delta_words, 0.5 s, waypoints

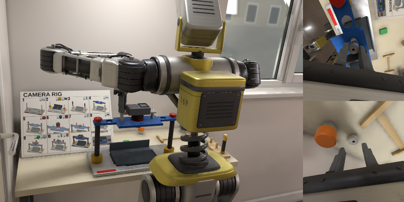R 232 619 1545, -33 94 9, -25 0 -97, 40. L -93 406 1148, 1 100 0, 20 0 98, 25. Base. Camera 668, 2 30 95, 100 -8 0

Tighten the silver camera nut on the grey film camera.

R right 0 tipaway 0 L up 1 ccw 41 open 15 B500500500
